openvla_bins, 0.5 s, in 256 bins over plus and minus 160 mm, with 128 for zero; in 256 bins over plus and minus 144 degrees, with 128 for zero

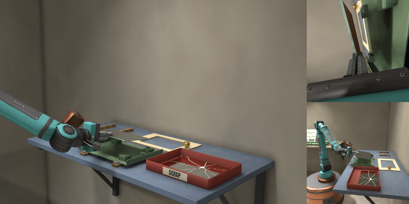R -183 139 1525, 65 3 76, -11 99 6, 3. Base. Camera 492, 1 -99 -17

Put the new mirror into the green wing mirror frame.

128 137 129 128 128 128 0 128 128 128
